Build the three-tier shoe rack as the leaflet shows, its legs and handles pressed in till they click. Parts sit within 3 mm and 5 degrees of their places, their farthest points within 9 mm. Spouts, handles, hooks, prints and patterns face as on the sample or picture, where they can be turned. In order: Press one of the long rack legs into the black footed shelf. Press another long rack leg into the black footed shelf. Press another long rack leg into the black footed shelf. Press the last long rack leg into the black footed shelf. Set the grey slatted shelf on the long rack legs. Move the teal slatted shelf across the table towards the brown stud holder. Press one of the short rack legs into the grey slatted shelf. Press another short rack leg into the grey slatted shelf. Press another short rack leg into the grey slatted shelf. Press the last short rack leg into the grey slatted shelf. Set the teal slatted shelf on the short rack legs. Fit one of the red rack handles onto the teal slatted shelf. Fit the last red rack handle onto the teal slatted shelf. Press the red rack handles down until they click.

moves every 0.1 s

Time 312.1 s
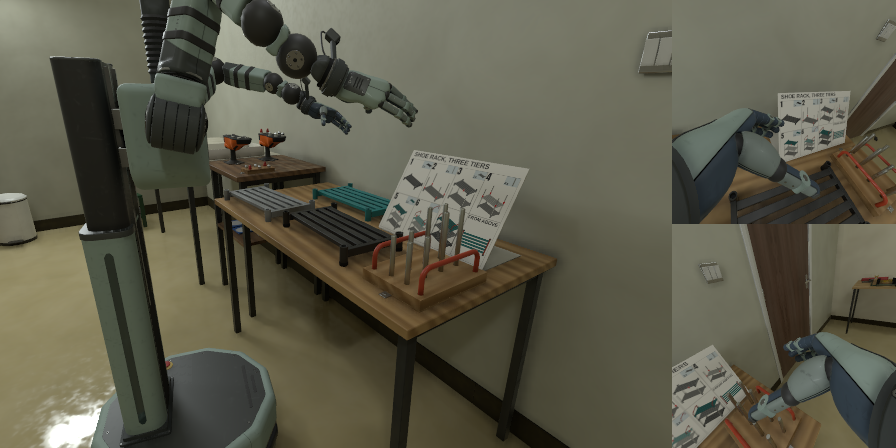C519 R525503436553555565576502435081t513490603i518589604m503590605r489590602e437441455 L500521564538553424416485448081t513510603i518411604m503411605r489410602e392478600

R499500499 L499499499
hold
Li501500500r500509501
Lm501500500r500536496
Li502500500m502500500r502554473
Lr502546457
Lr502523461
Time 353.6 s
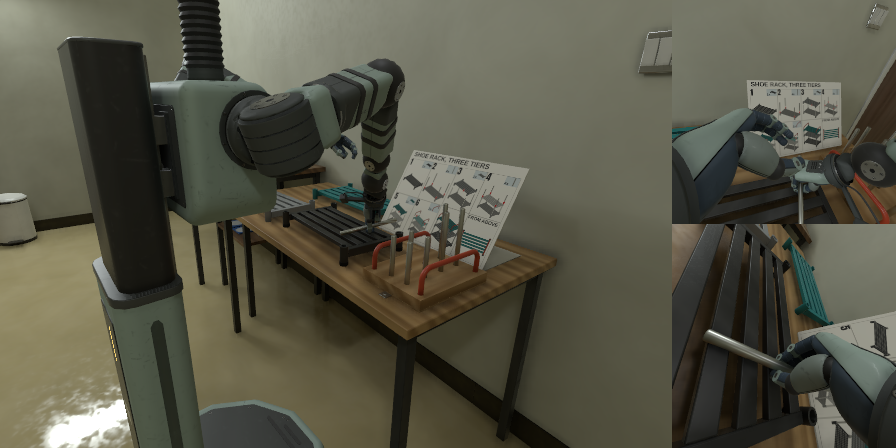C519 R527592514503600500511500599000t513536603i519544604m505543604r492535548e521491443 L509539526552557436423500437028t513481604i520441605m505441605r492466555e402479534

Rt500502499i500498499m500499499
R500499499t500501500i501500500m500501500r500499500
Rt500499500i500501500r500499501
Rm500502500
Rt500499500i500501500m500502500
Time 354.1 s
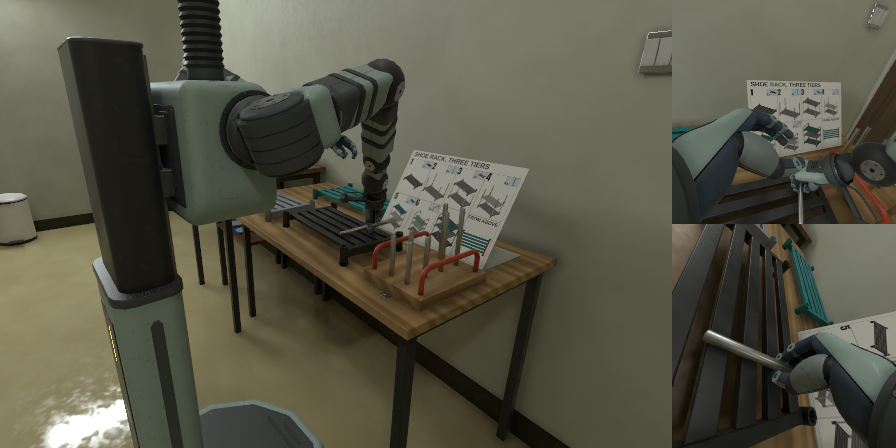C519 R527592514503600500511500599000t513535603i520545604m505543604r492535548e521491443 L509539526552557436423500437028t513481604i520441605m505441605r492466555e403479534

Rt500498500i500502500m500502500
Rt500495500i500505500m500506500
Rt500491501i500508501m500509501r500499503
Rt500491501i500508501m500509501r500499505
Rt500493501
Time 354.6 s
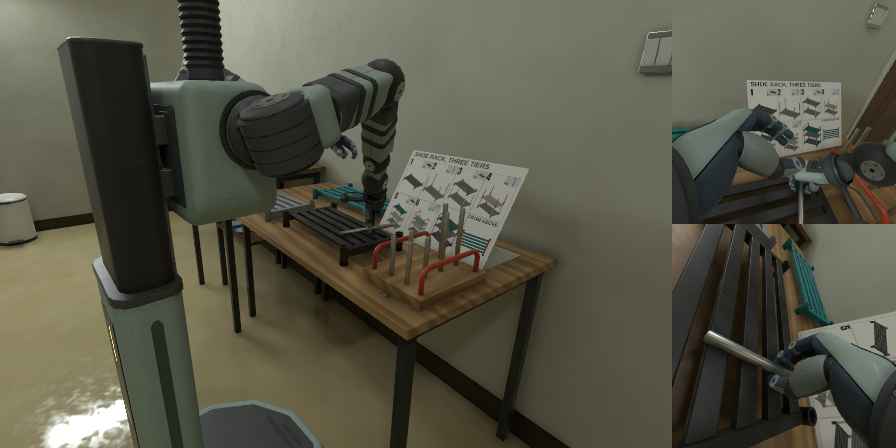C519 R527592514503600500511500599013t513527604i520552605m505553605r492534551e521491443 L509539526552557436423500437028t513481604i520441605m505441605r492466555e403479534

Ri500503500r500500504
Ri500502500
Rm500501500r500500502
hold
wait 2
R500500499
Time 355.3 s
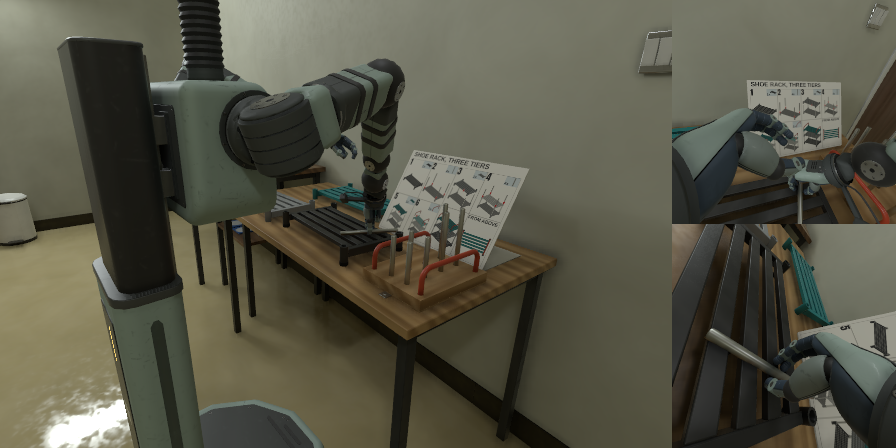C519 R527592514503600500511500599020t513523604i520556605m505556605r492533555e521491443 L509539526552557436423500437028t513481604i520441605m505441605r492466555e403479534

R500502499
R500503498t500503500i500497500m500497500
R500505498t500504500i500496500m500496500
Rt500504500m500496500
Rt500504500i500496500m500496500
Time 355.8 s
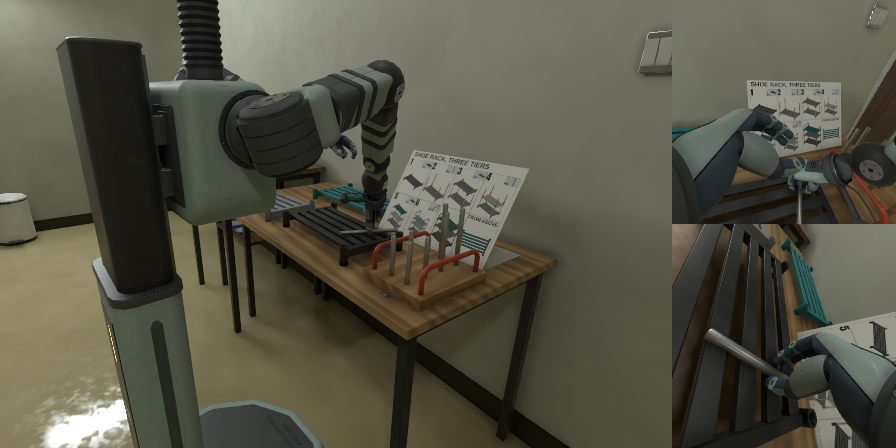C519 R528592515504600501511499599015t513525604i520553605m505552605r492534555e521492443 L509539526552557436423500437028t513481604i520441605m505441605r492466555e403479534

Rt500504500i500496500m500498500
Rt499500500i500495500m500501500
Ri500495500
Ri500494500
R499506496i500494500
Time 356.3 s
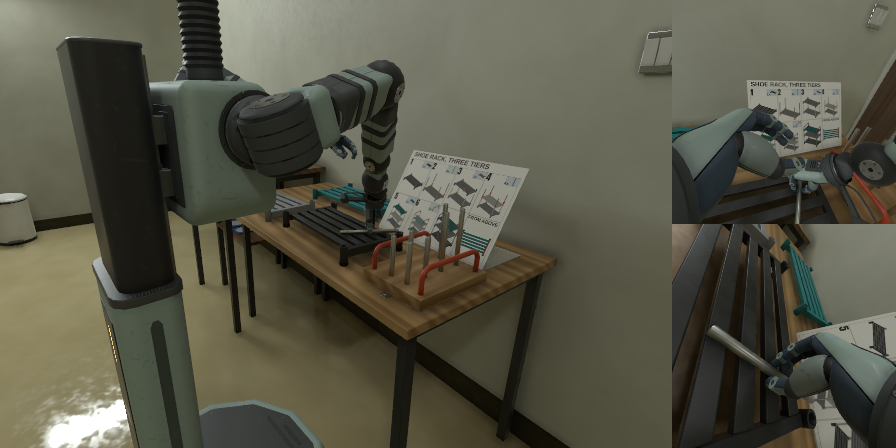C519 R528592515504600501511499599013t512525605i520548606m505553605r492534555e521492443 L509539526552557436423500437028t513481604i520441605m505441605r492466555e403479534

Ri500493500
Rt501504499i499497499m500498500
Rt501509498i499496498m500496499r500500499
Rt501512497i498495497m500495498r500500497
hold
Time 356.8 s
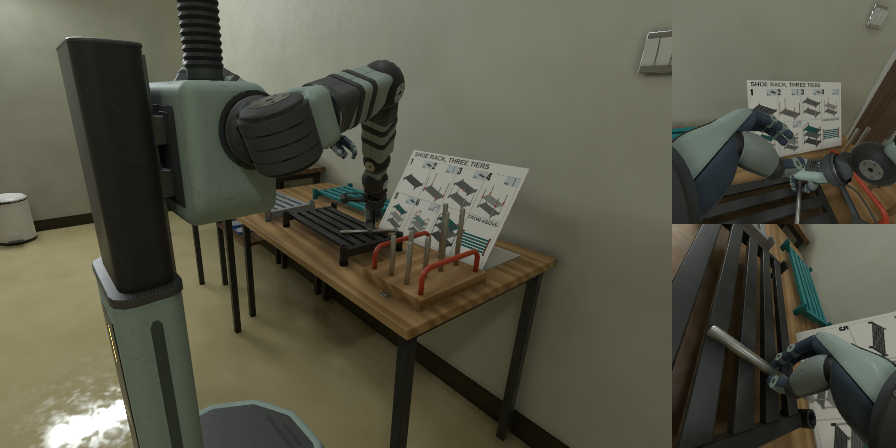C519 R528592515504600501512498599009t512528604i520548606m505551605r492534554e521492443 L509539526552557436423500437028t513481604i520441605m505441605r492466555e403479534

Ri498493497m500496498
Rr500500498
Rr500500498
R500499499500500500500i499493498r500500498
hold
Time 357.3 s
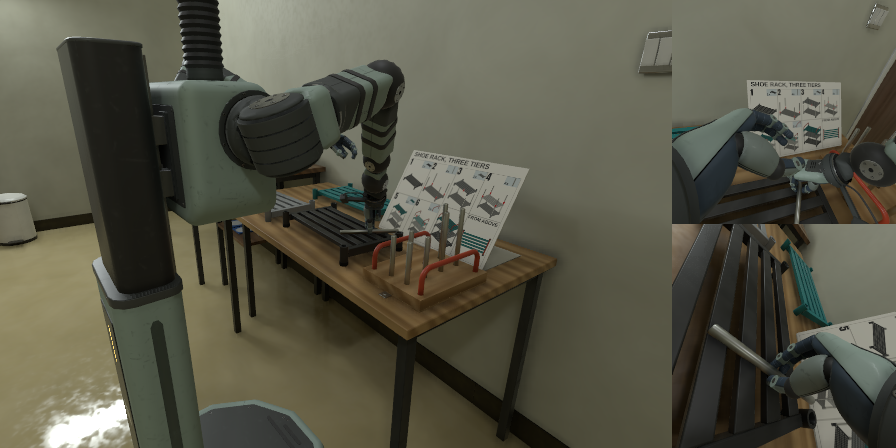C519 R528592515503600501511499599009t512528604i520547606m505551604r492534551e521492443 L509539526552557436423500437028t513481604i520441605m505441605r492466555e403479534

Ri499492497r500500498
hold
hold
Rt501507498i499496498m500498499
Rt500502500i499499500m500499500
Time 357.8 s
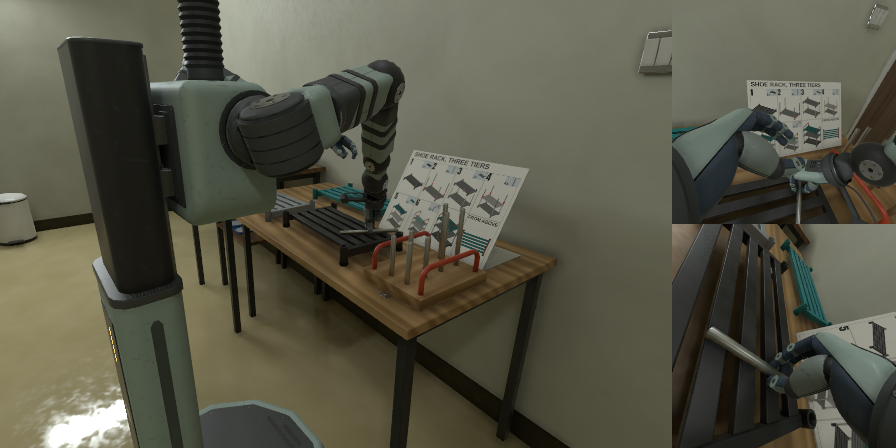C519 R528592515504600501511499599009t512527604i521547605m505551604r492534549e521492443 L509539526552557436423500437028t513481604i520441605m505441605r492466555e402479534

Rt500499500i500501500m500501500r500500501
hold
Rt500499500i500501500m500501500
Ri500501500m500502500
Rt500497500i500504500m500504500
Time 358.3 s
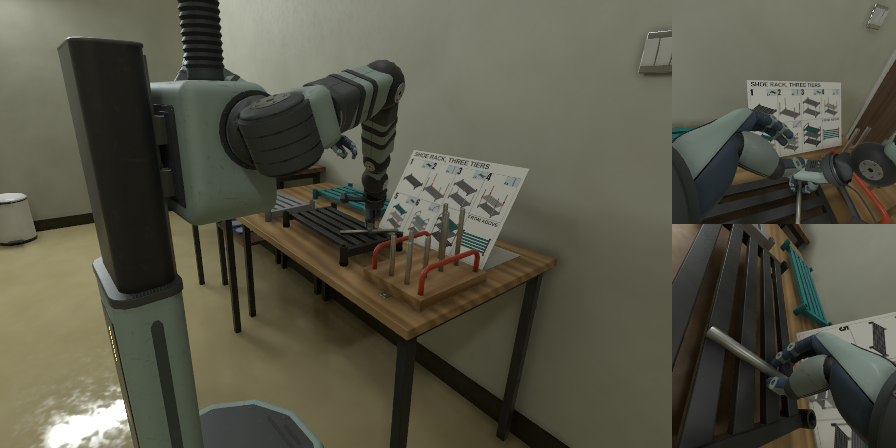C519 R528592515504600501511499599013t512525605i521549606m505553605r492534550e521492443 L509539526552557436423500437028t513481604i520441605m505441605r492466555e402479534

Rt500496500i500504500m500504500
Ri500504500m500502500
Rt501499500i500505500r500500503
Ri499504500r500500504
hold
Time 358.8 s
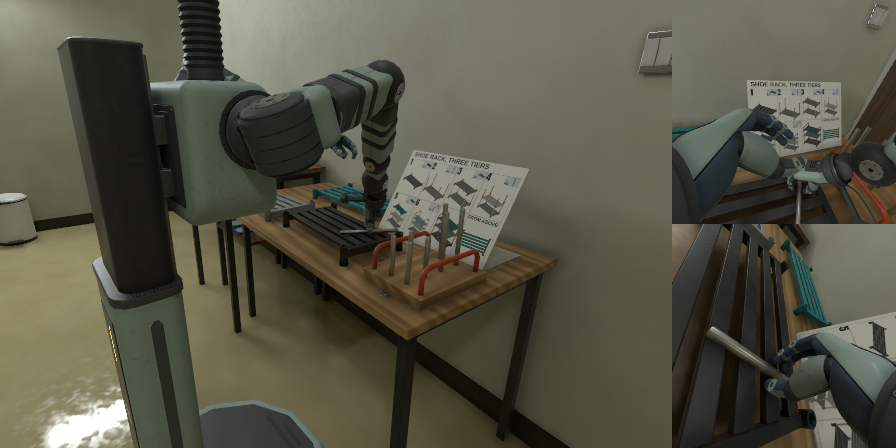C519 R528592515503600501511499599020t512522605i520555606m505555605r492533553e521492443 L509539526552557436423500437028t513481604i520441605m505441605r492466555e403479534

Rr500500503
Rm500500501
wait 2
R500501498
R499505497
R499509495499500500500t500503500i500497500m500497500
R499511495t500506500i500494500m500494500
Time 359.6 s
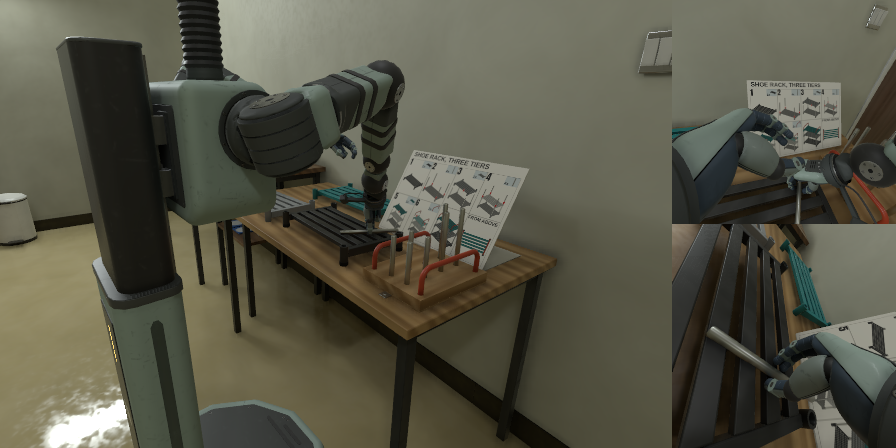C519 R528592515504600502512498599020t512523605i520556606m505555606r492533555e521492443 L509539526552557436423500437028t513481604i520441605m505441605r492466555e403479534

R499512495498499501500i500494500
R499513495t500507500i500493500m500494500
Rt500508499i500492499m500494499
R499513495498500500500t500509499i500491499m500494500
Rt500505499i500491499m500499500
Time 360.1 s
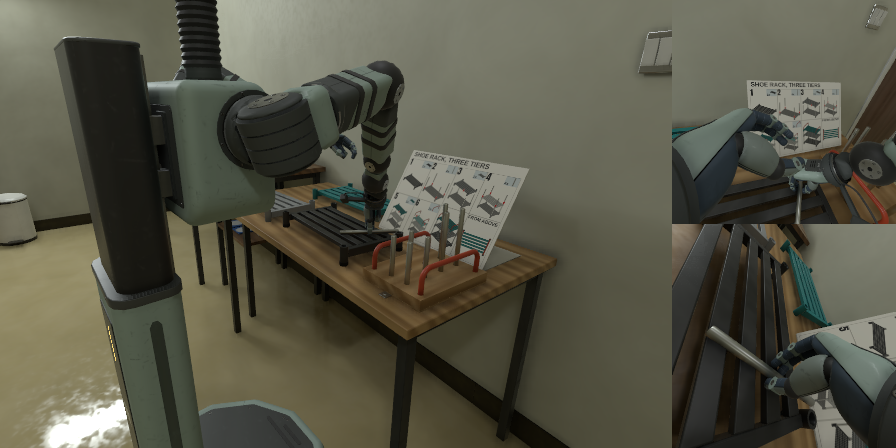C519 R527592515503600501511499599011t512524606i520548606m505548606r492533555e521492443 L509539526552557436423500437028t513481604i520441605m505441605r492466555e403479534

Ri500493499m500500499
Rt501509498i499499499m500496498
Rt501514496i499497498m500494497r500501498
Rt501516496i498497498m499493498r500500497
hold
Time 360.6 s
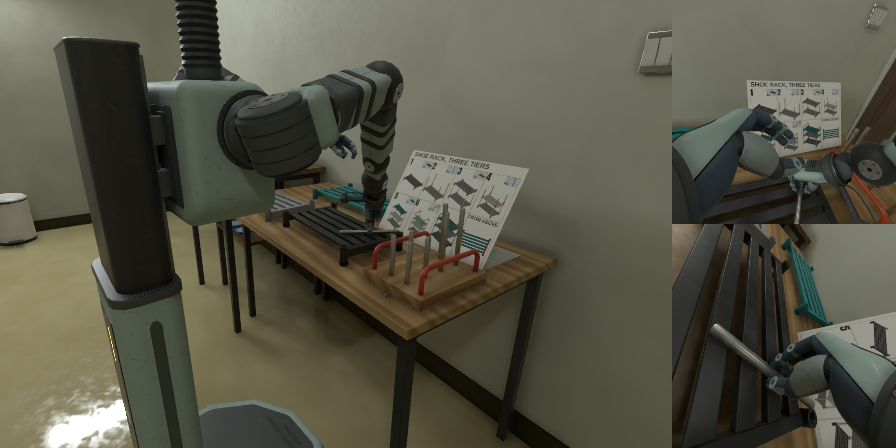C519 R527592515503600500511500599009t512525605i520545605m506547605r492534553e521492444 L509539526552557436423500437028t513481604i520441605m505441605r492466555e403479534

Rr500500498
Rm500494497r500500498
hold
Rt502515496r500500498
hold
R501500500r500500498 L501500500
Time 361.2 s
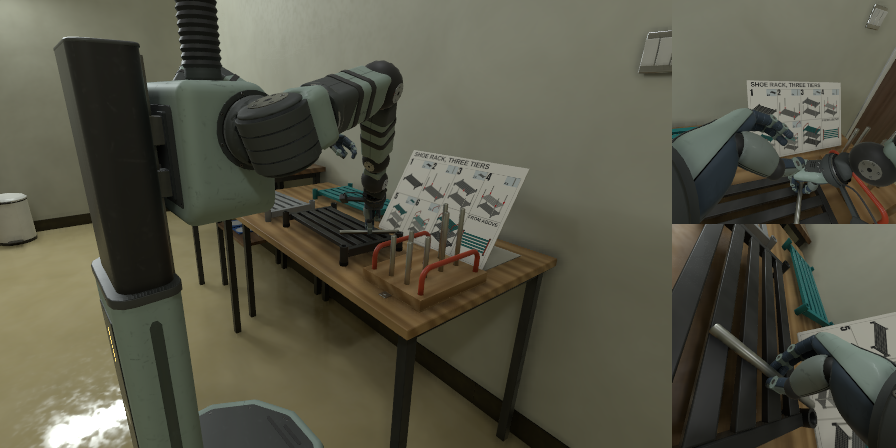C519 R527592515503600500511500599008t512525605i519545605m506547605r492534550e521492444 L509539526552557436423500437028t513481604i520441605m505441605r492466555e403479534

hold
hold
Ri499495498r500501499
hold
R500499499500500500500
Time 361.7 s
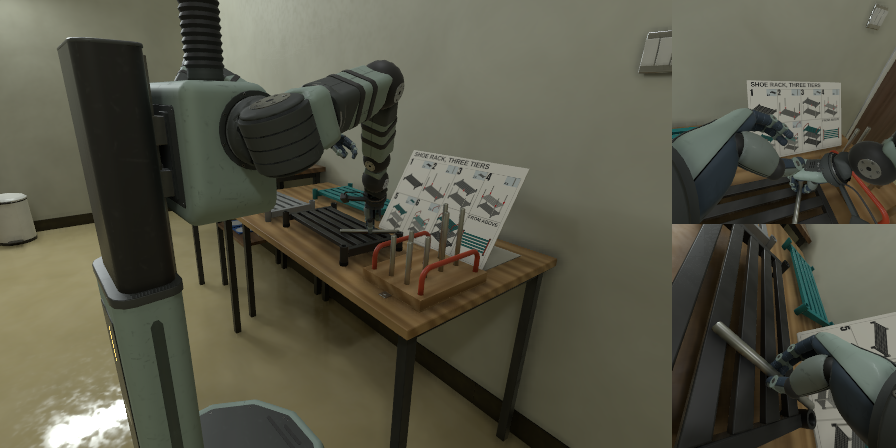C519 R528592515503600500511500599008t512526605i519546605m506548606r492534548e521492444 L509539526552557436423500437028t513481604i520441605m505441605r492466555e403479534

R500499499
Rt501513496r500501499
hold
Rt501509498i500496499m499495498
Rt500503500i500499500m500499500r500499500
Rt500499500i500501500m500501500r500499501
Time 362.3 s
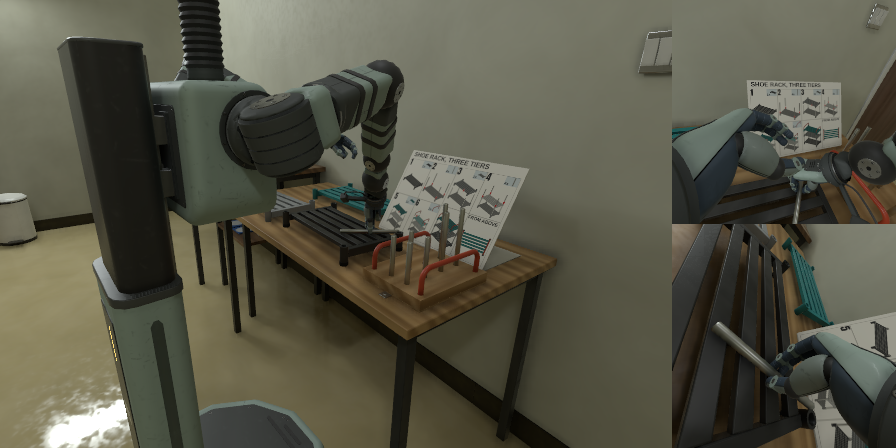C519 R528592515503600499511500599009t512525605i520546606m505548606r492535547e521492444 L509539526552557436423500437028t513481604i520441605m505441605r492466555e402479534

hold
Ri500501500m500501500
Rt500499500i500501500m500501500
Rt500497500i500504500m500504500
Rt500495499i500508500m500507499r500500502
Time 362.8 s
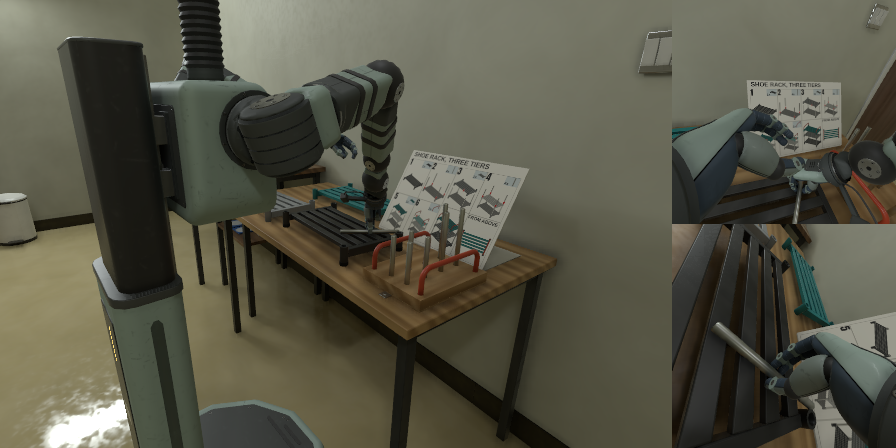C519 R528592515503600499511500599013t512524605i520548605m506550606r492535548e521492443 L509539526552557436423500437028t513481604i520441605m505441605r492466555e402479534

Rt501497499m500506499r500499505
Rt501500499
Rm500501500r500499505
Rt500502500r500500503
hold
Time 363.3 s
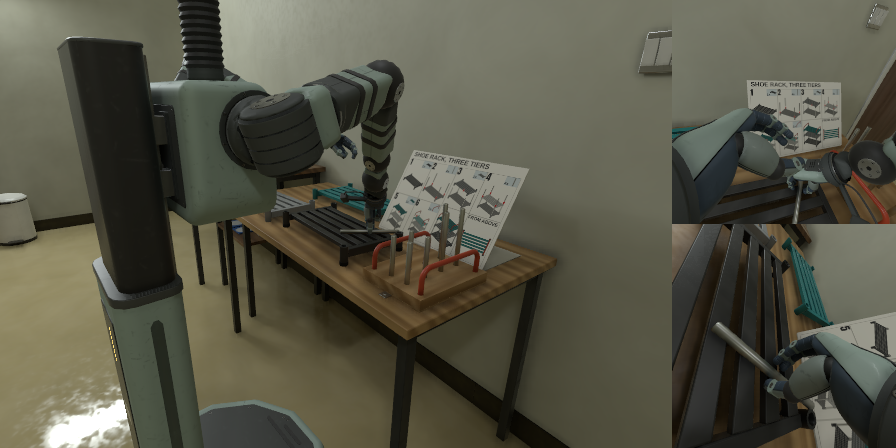C519 R528592515503600499511500599021t513522604i520556606m506556605r492533555e521492443 L509539526552557436423500437028t513481604i520441605m505441605r492466555e403479534

hold
Rr500500501
hold
R499501498
R499508496
R498515494t500502500i500497500m500498500
R499518494t500505500i500496500m500495500
R499519494
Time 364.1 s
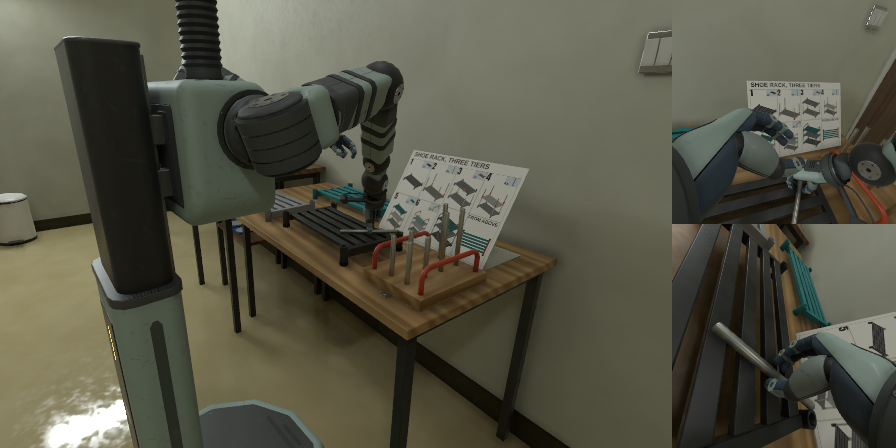C519 R528592515504600502512498599019t512523604i520555605m506554605r492534556e521493444 L509539526552557436423500437028t513481604i520441605m505441605r492466555e403479534

Ri500495500m500495500
Rt500506500i500494500m500495500
Ri500494500m500495500
Rt500508499i500493499m500495500
Rt500509499i500492499m500495500
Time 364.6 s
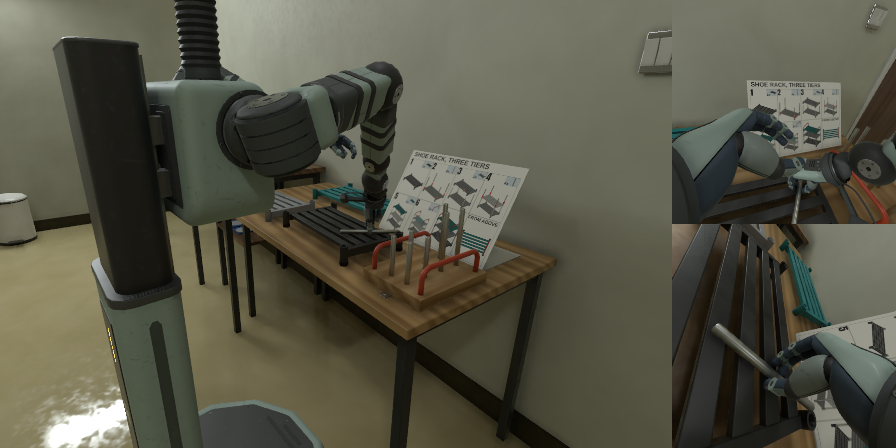C519 R528592516503600502512498599015t512523606i520552606m506547606r492534556e521493444 L509539526552557436423500437028t513481604i520441605m505441605r492466555e403479534

Rt500505499i500491499m499500500
hold
Rt501506499i500498500m499497499
Rt501511497i499498498m500495498r500500499
Rt502516496i499497498m500493497r500500497
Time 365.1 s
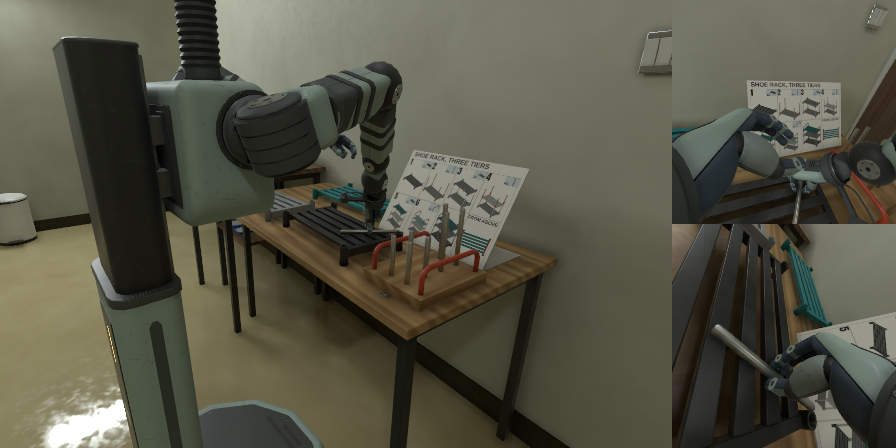C519 R527592516503600501512499599010t512523605i520545606m505547606r492534555e521493444 L509539526552557436423500437028t513481604i520441605m505441605r492466555e403479534

Ri499496498
hold
Rr500500498
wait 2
R500517495r500500498
R500514495
R500511495
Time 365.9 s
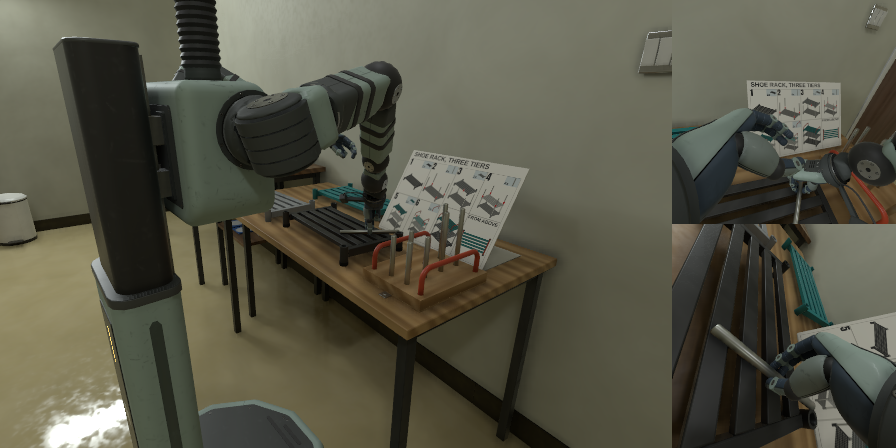C519 R527592515504600500511500599008t512525605i520545605m505547605r492534550e521493444 L509539526552557436423500437028t513481604i520441605m505441605r492466555e403479534

R500509495r500500498
hold
hold
Rr500501499
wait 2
R500507496
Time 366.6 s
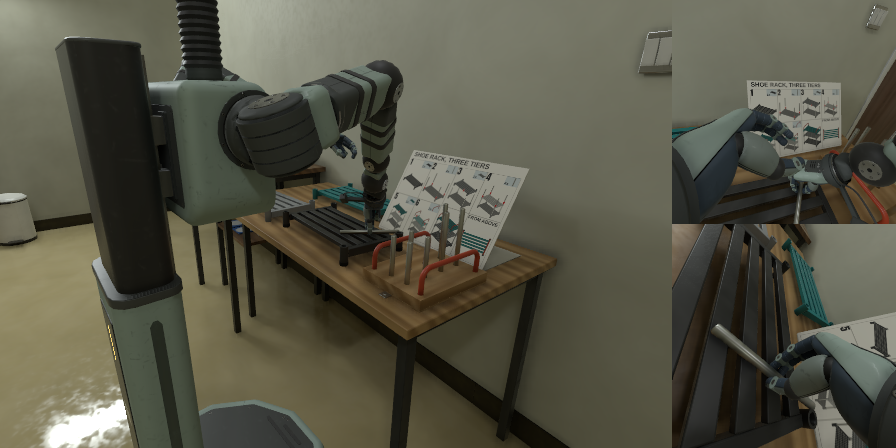C519 R527592515503600500511500599008t512525605i520545605m506547606r492535548e521492444 L509539526552557436423500437028t513481604i520441605m505441605r492466555e403479534

R500506496r499501499
R500503496
R500500496
R500498497
R500497498
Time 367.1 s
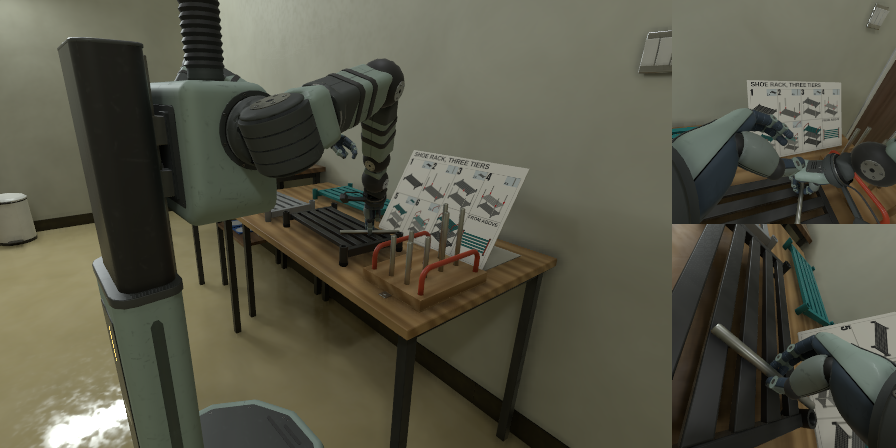C519 R527592514503600499511500599008t512526605i520546605m506547606r491536547e521491443 L509539526552557436423500437028t513481604i520441605m505441605r492466555e403479534

R500497498
hold
R500499499
hold
hold
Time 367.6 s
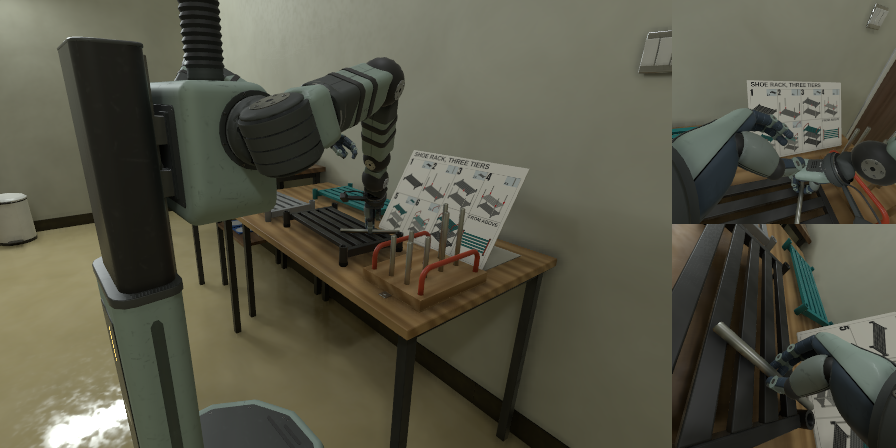C519 R528592514503600499511500599008t512526605i520546605m506547606r491536547e521491443 L509539526552557436423500437028t513481604i520441605m505441605r492466555e402479534

hold
hold
R500487498 L501497495502501501500t500502500i500498500m500498500
R500475498501500501500 L503495491504502501500t500505500i500495500m500494500
R501469495502502503500 L505492488506503501500t500508500i500492500m500492500
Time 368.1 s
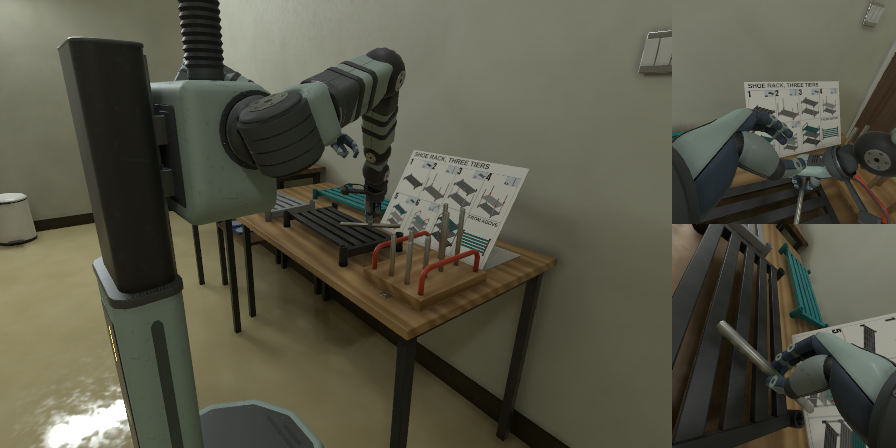C519 R527585514502600500511500599008t513526605i520546605m506547606r491536547e521486442 L510538524550560437421501438034t513483604i520438605m505437605r492466555e403478533

R501472492502503507500 L506491486508503502500
R502481489503505511500t500512497m499492497r500501500 L507489484509503502500
R502490487505507515500 L509489482510504502500
R503494486506508516500 L509488482510504502500
R503495486506507516500 L509488481510504503500
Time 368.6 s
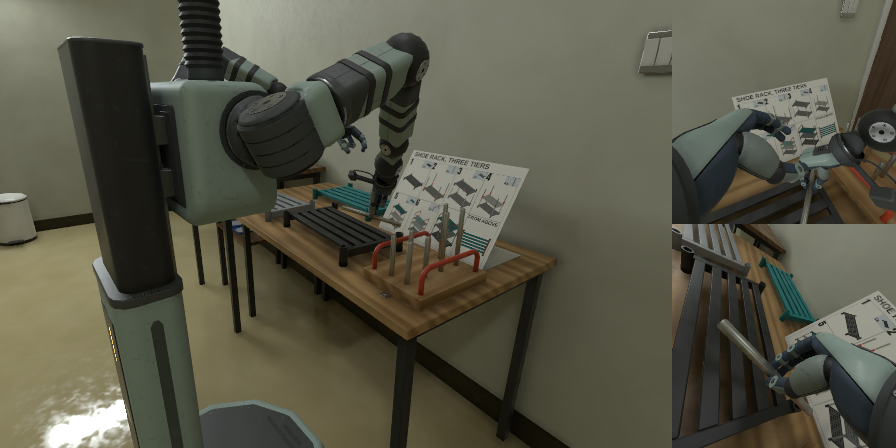C519 R528577508479597509523496597008t512526605i520546605m505547606r491536547e529481432 L514533516544572445417508445044t512489604i520433605m505432605r492466555e409469529

R502494486506507516500 L508487480510505503500
R502493486506508516500 L508488481510505502500
R502491485506508516500 L509488481511505502500
R502490486507508515500 L509488481511504503500
R503489486507508515500 L509487480510504503500
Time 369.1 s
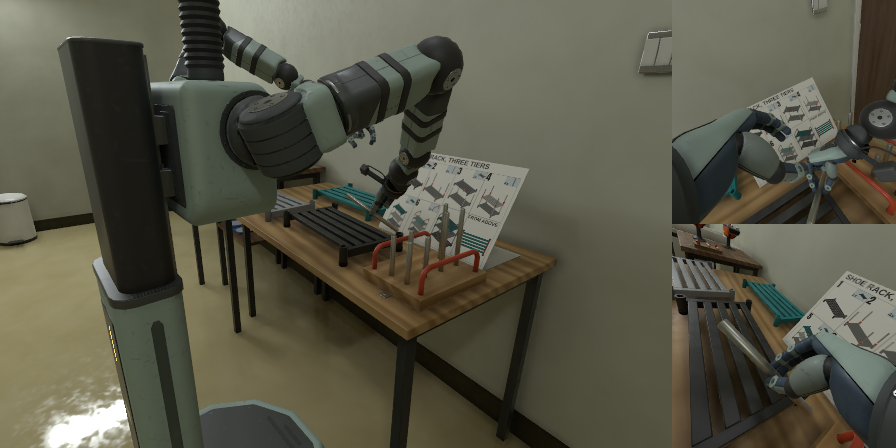C519 R528573502455586525538493592008t512526605i520546605m505546606r491537547e540485418 L519527507535583457412514454044t512489604i520433605m505432605r492466555e416458520

R503488487507508515500 L508488480510504502500
R503487487508508515500 L508488481511505502500
R504486487508508515500 L508488481511505503500
R505485486508508515500 L508488481510504503500
R506484485508508514500 L509488481510504502500
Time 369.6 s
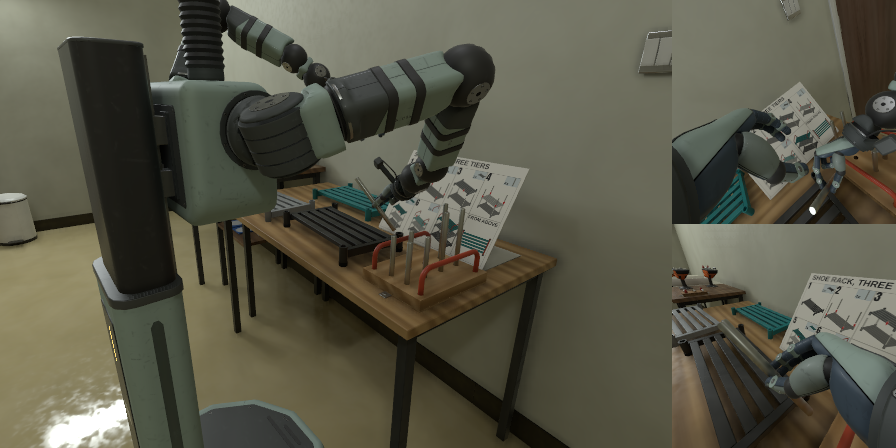C519 R530565496439566544553493584008t512526605i520546605m505546606r491537547e548489404 L523521498528591471408517464044t512489604i520433605m505432605r492466555e423450508

R506483485508508514500 L508489481510505502500
R507482485509509514500 L508488481510505502500
R508480484509509514500 L507488483510504502500
R510479483509508513500 L506489483509504502500
R509480484509508512500 L506490485508504502500
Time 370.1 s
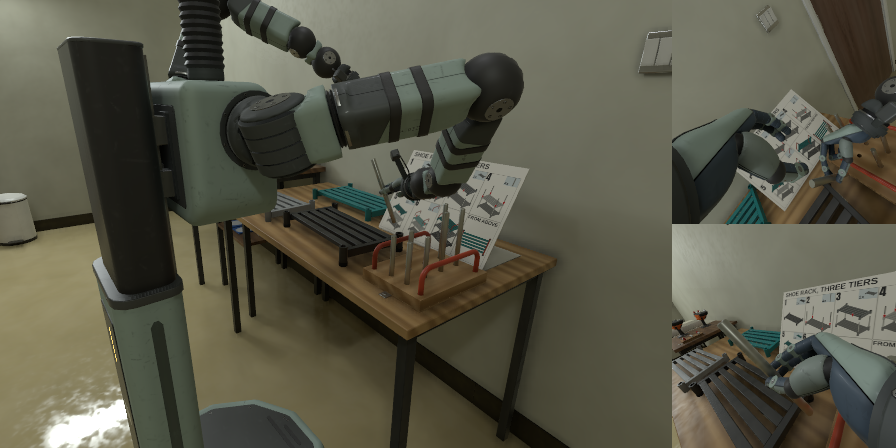C519 R535554488434541563567495574008t512526605i520546605m505546606r491537547e551494388 L528515489523596486405519476044t512489604i520433605m505432605r492466555e428444496

R508483485509508513500 L505491486508503502500
R507486487508507511500 L505493488507503502500
R506487489507507509500t499513496m500493496 L504494490506503501500
R505488491506506508500 L503494492505502501500e505500493
R504490493505504506500 L501495493504502501500e505501497
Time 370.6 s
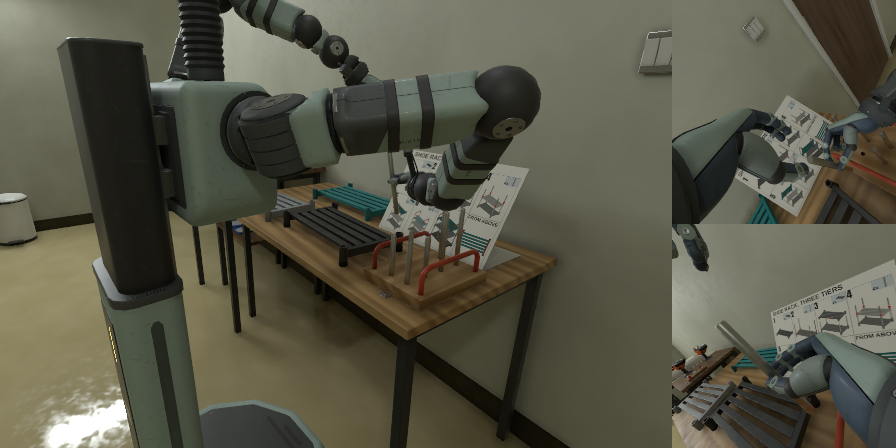C519 R539546482437519575576500565008t512526605i520546605m506547606r491537547e552498377 L531512484519598496403518482044t512489604i520433605m505432605r492466555e431442488

R502495496503502503500 L500497496e504501500
R499498499 L499498499501500500500e503500501
Re500503498 Le502501501
hold
R499499500
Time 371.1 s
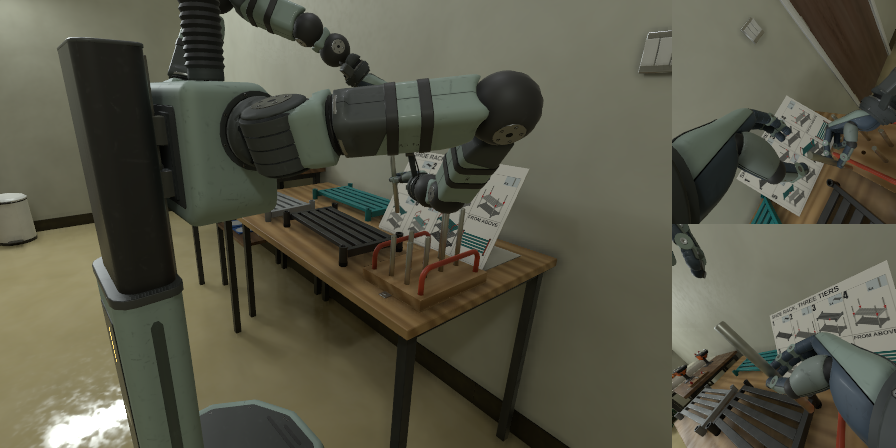C519 R539546481437517576577500564008t512526605i520546605m506547606r491537547e552500374 L531511483519598498403518483044t512489604i520433605m505432605r492466555e431442488

hold
hold
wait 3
R497500501 L498499501
hold
L498500501
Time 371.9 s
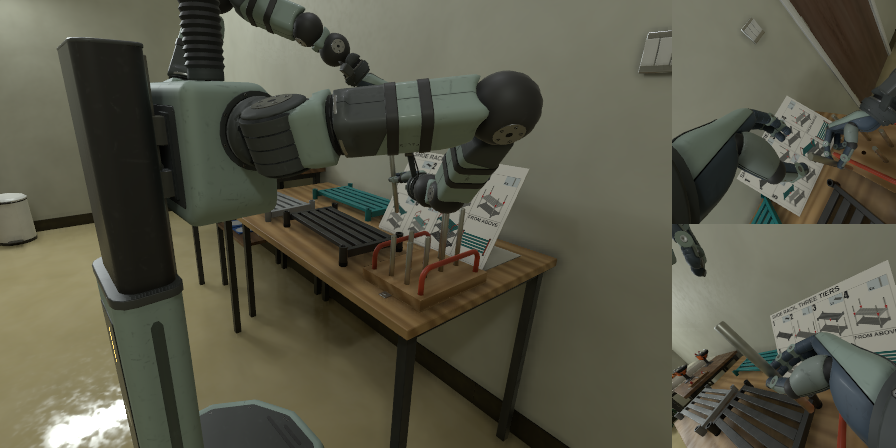C519 R539546482437517576577500564008t512526605i520546605m506547606r491537547e552500375 L531511483519598498403518483044t512489604i520433605m505432605r492466555e431442488

L498500501
hold
L499500500
L500508500
L502517501499500501500
L504524502499500502500
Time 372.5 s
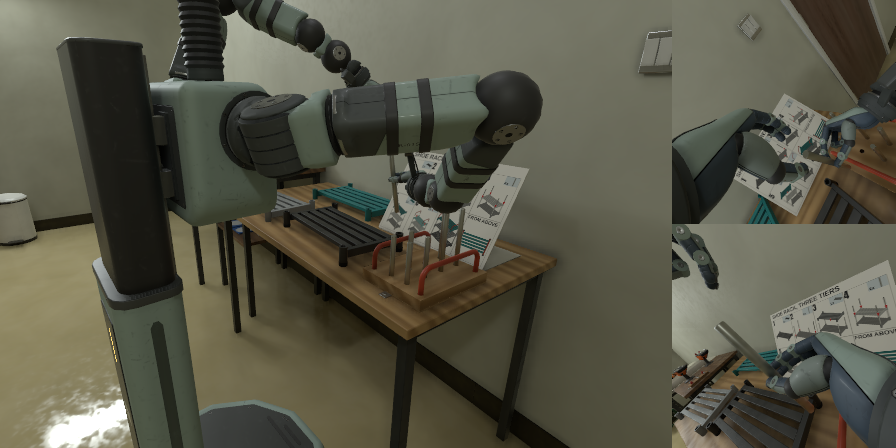C519 R539546482437517576577500564008t512526605i520546605m506547606r491537547e552500375 L532516484518598497403517483044t512489604i520433605m505432605r492466555e433443489

L505527502499500502500
L504528500
L503527499t500497500i500501500m500502500
L502525499t500494500i500505500m500505500
L502523499m500505500
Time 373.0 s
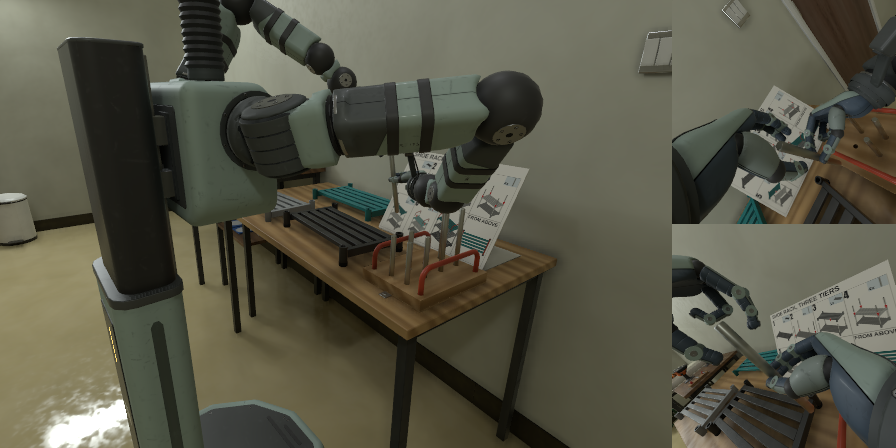C519 R539546482437517576577500564008t512526605i520546605m506547606r491537547e552500375 L534531484516599496403515483038t513485604i520435605m505435605r492466555e443447491

L502518500t500495500i500505500m500505500
L501514500t500496500i500505500m500505500
L499507500t500496500i500505500m500505500
Lt500496500i500505500m500505500
Lt500496500i500505500m500505500
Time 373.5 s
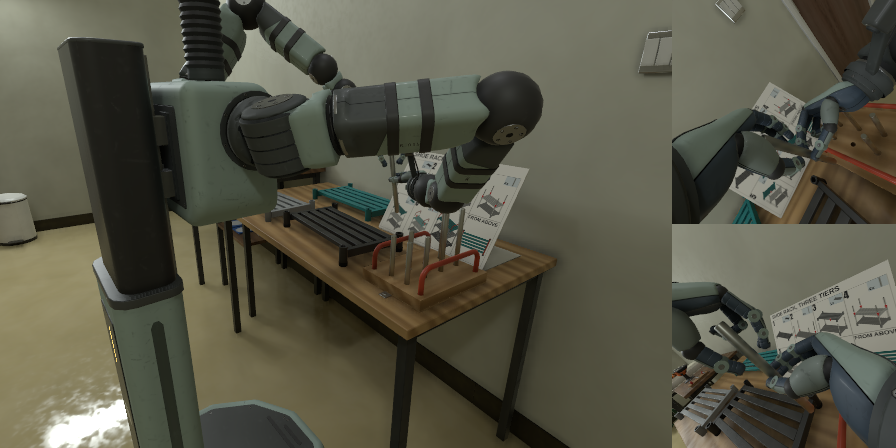C519 R539546482437517576577500564008t512526605i520546605m506547606r491537547e552500375 L535536484516599496403515483025t513480605i520442605m505443605r492466555e447450492

L499499500t500496500i500505500m500505500
Lt500496500i500505500m500505500
Lt500496500i500505500m500505500
Lt500496500i500505500m500505500
Lt500495500i500505500m500506500
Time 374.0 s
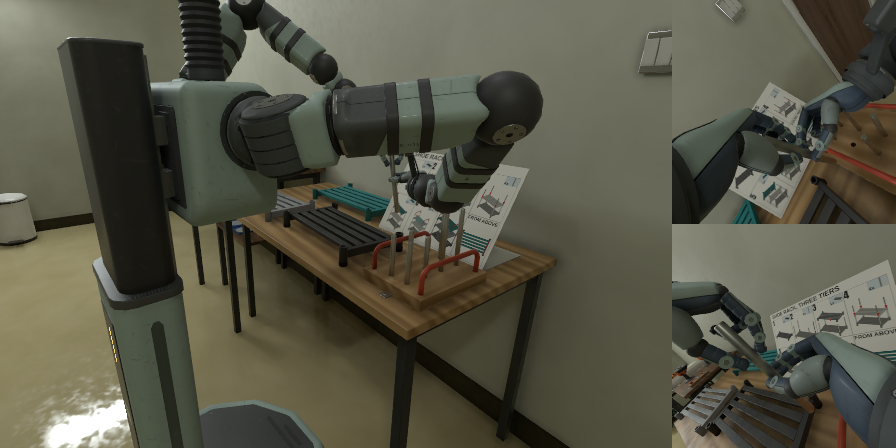C519 R539546482437517576577500564008t512526605i520546605m506547606r491537547e552500375 L535536484516599496403515483012t513474605i520450605m505450606r492466555e447450492

Lt500495500i500505500m500506500
Rt501512497i499495498 Lt500495500i500505500m500506500
Lt500500499i500505500m500501500
Lt500495498i499502499m500502498
Lt501490497i499503498m499504497r500500498
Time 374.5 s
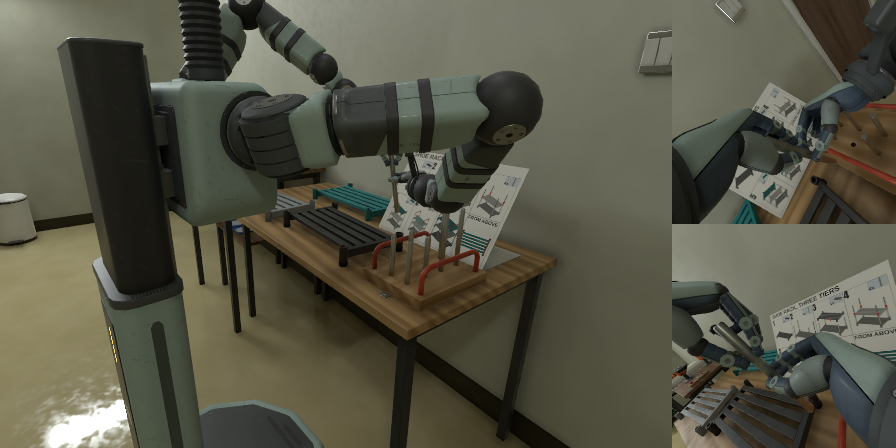C519 R539546482437517576577500564008t512525605i520545605m506547606r491537547e552500375 L535536484516599496403515483007t513473605i520454606m506454606r492466555e447450491

Lt501487496m499505497
Rt500510497i499496498m499494497 Lt501490497m500504498r500500497
Rt500504499i500498499m500498499 Lt501492498
Rt500499500i499500500m500501500 Li499504498r500500498
Ri500501500 Lr500500498
